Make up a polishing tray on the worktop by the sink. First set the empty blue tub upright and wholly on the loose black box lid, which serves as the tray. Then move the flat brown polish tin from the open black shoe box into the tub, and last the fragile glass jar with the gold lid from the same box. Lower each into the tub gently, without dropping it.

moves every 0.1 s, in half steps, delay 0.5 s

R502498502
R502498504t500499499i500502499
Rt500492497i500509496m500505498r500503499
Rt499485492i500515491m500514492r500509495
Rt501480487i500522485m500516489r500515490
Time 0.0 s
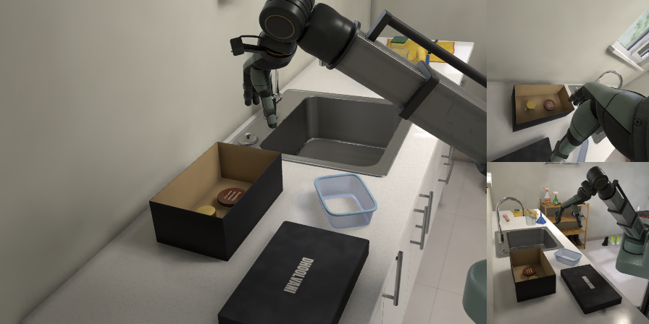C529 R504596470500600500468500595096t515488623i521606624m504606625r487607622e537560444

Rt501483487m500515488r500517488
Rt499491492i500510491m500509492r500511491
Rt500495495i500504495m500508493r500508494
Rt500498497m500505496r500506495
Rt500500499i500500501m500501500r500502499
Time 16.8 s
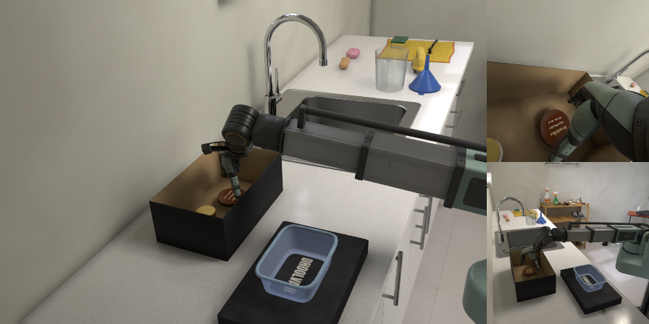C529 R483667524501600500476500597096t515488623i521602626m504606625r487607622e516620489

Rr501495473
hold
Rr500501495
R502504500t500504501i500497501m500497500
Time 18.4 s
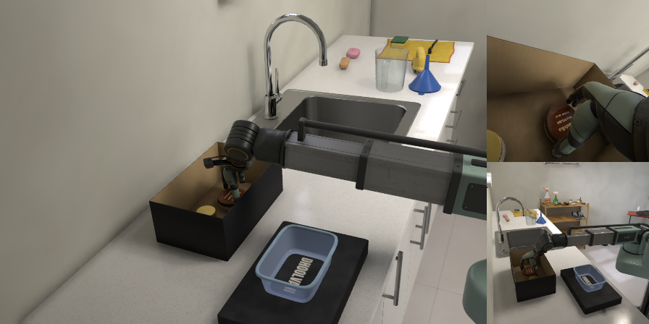C529 R483676523500600500476500597085t515497625i524597626m506598625r490541566e516627488

Rt500504500i500498500m500499500r500500499
Rt500511501i500496501m500497500r500500497
Rt500518500i500492500m500495499
Rm500493499r500500497
Rt501515500i499492500r500500497
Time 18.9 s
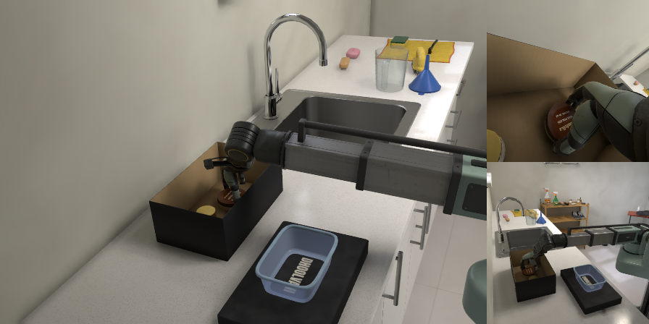C529 R483677524500600500476500597075t515501624i524591625m506590625r490540567e516628489

Rr500500497
Rr500500497
Rr500500497
hold
R502496502r500501497
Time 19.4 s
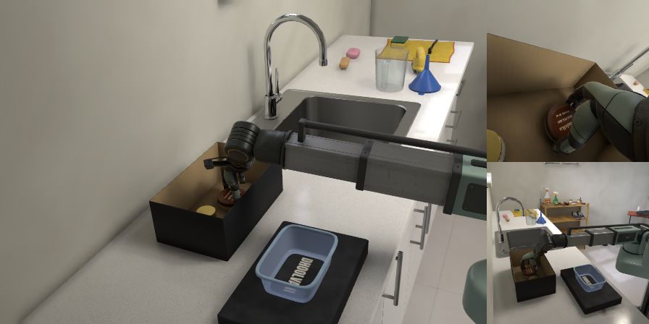C529 R483677523500600500476500597072t515503624i524591625m506590625r490540563e517628489

R502486502
R502468502
R502438500r500501499
R502410500
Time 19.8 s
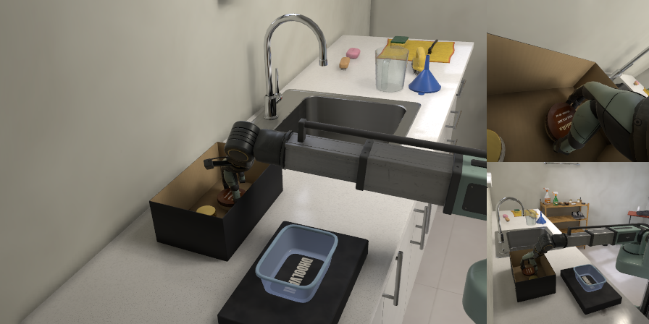C529 R483677523500600500476500597072t515503624i524591625m506590625r490540559e517628489

R503382494
R509368485
R519370460
R528386431
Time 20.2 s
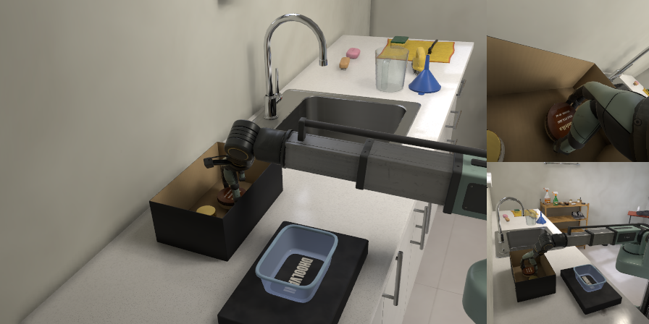C529 R483675524500600500476500597072t515503624i524591625m506590625r490541557e517627489

R540416402
R546446382
R551474369
R553490365
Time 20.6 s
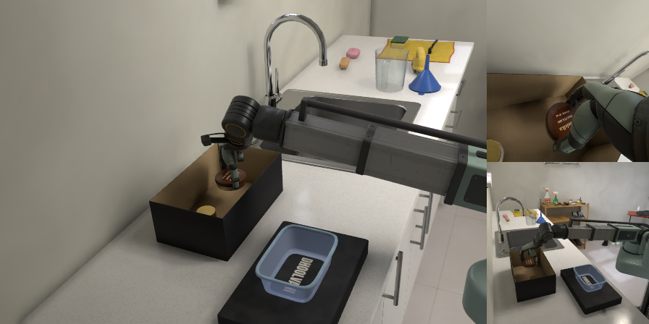C529 R483659523500600500476500597072t515503624i524591625m506590625r490542556e517613488

R555496365
R554498363498502500500
R554498363
R554500363
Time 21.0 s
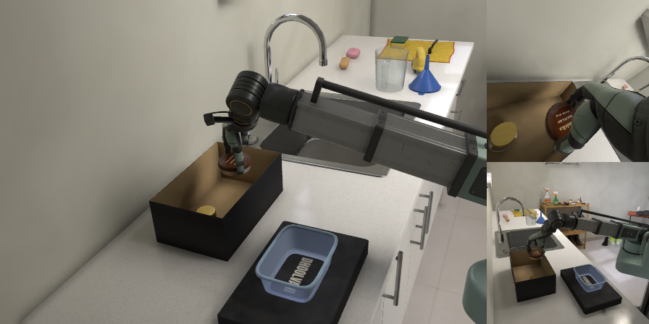C529 R489643506500600500476500597072t515503624i524591625m506590625r490542556e524599471

R554498363
R555498365
R553502365
R551508367
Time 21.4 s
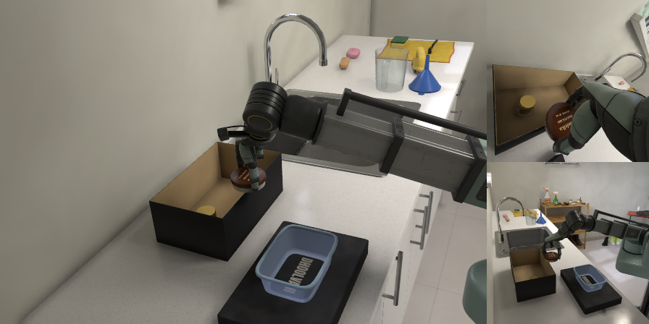C529 R496642487500600501476499597072t515503624i524591625m506590625r490542556e531599457

R548524377
R541538396
R530546427
R517542460
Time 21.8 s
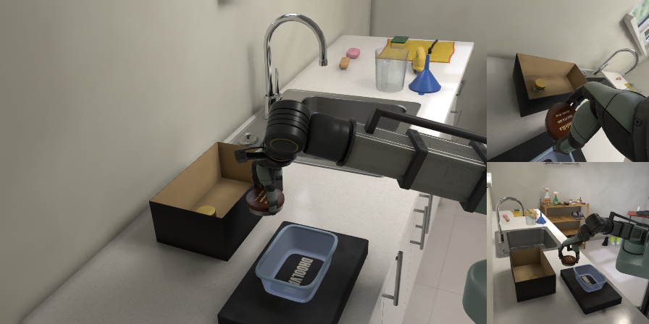C529 R505643464499600500477499597072t515503624i524591625m506590625r490542556e539600438

R507528485
hold
hold
hold
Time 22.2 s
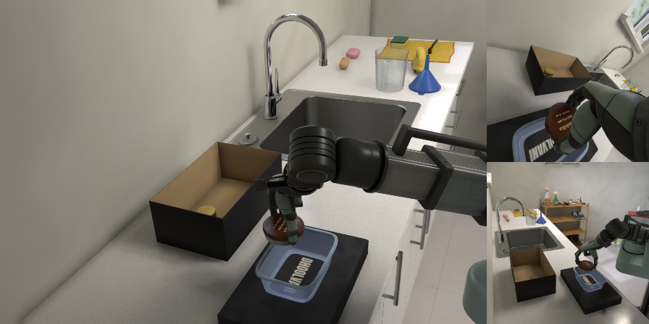C529 R513646444499600501477499597072t515503624i524591625m506590625r490542556e547603421

Rt502515500i499491500r500501500
hold
hold
R502498504
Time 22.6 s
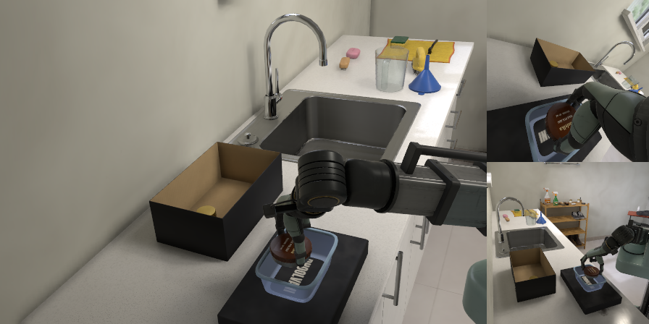C529 R514652438500600500477500597072t515503624i524591625m506590625r490542556e549608417

hold
hold
R502506504
R500518504
R500534504500498500500
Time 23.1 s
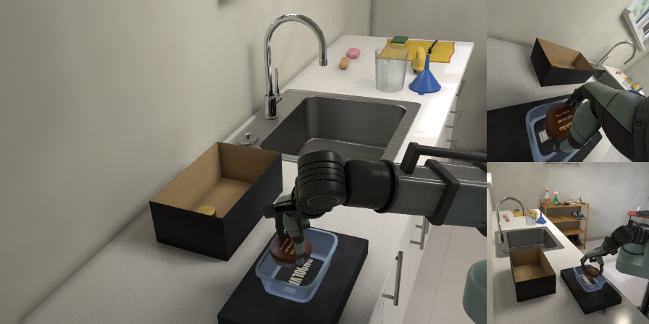C529 R514652438500600500477500597072t516503624i524591625m506590625r490543556e549608417

R500548502
R502556502
R502558502
R502550504
R502540504
R502528504t500515500
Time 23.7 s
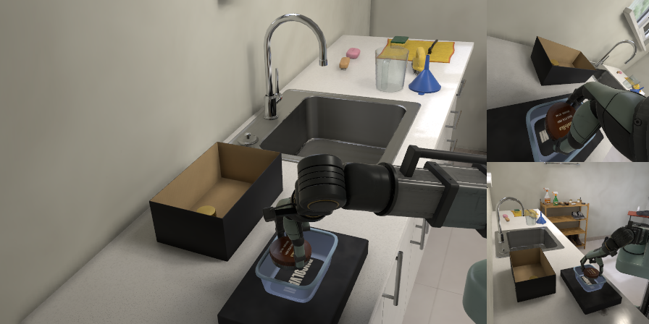C529 R514654438500600500477500597072t516503624i524591625m506590625r490543556e549610417

R502520502t500511500i499494500m500495500
R500512502t500504500i500498500m500498500
Rt501500500i500501500m500501500
Rt500499500
